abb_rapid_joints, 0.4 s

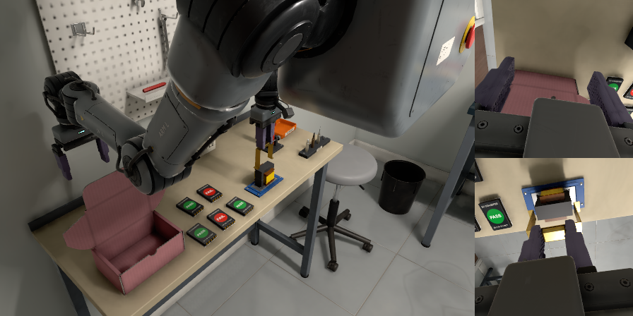R joints 52 50 -81 104 -74 -28 137, 382 -253 164, 0 0 -100, 2 -100 0, 29. L joints 32 -2 -5 66 4 -98 1, 608 205 209, 0 0 -100, 0 -100 0, 94. Torso joints 705. Base. Camera -186 516 732, 55 -62 -55, -75 -66 0
T_ROB_R: MoveAbsJ [52.3,50.1,-81.4,104.1,-74.2,-27.7,137.0], vmax, fine, tool0;
T_ROB_R: g_MoveTo 28.8;
T_ROB_L: MoveAbsJ [32.3,-2.2,-4.5,65.7,4.3,-98.1,0.7], vmax, fine, tool0;
T_ROB_L: g_MoveTo 94.0;
Set_torso [704.7];
Set_base [0.0,0.0,0.0];

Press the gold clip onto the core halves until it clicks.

T_ROB_R: MoveAbsJ [51.6,49.8,-81.6,104.3,-74.0,-28.4,138.6], vmax, fine, tool0;
T_ROB_R: g_MoveTo 0.0;
T_ROB_L: MoveAbsJ [32.2,-2.1,-4.5,65.7,4.3,-98.0,0.7], vmax, fine, tool0;
